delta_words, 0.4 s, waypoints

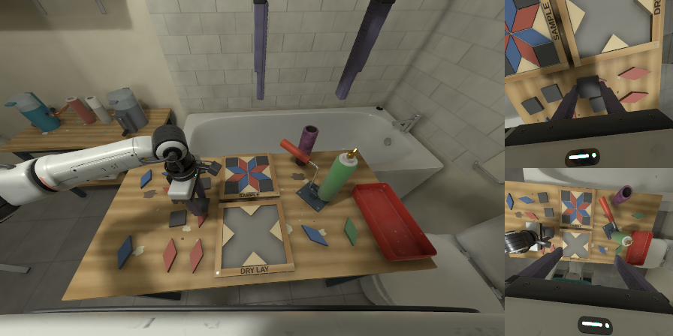R 83 134 285, 0 100 0, 100 0 0, 128. L -170 492 262, -1 100 0, -1 0 -100, 53. Base. Head 0 50. Camera 563, 0 77 64, 100 0 0

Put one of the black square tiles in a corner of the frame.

R right 0 tipaway 0 L right 84 down 18 near 11 ccw 4 close 5 E500499
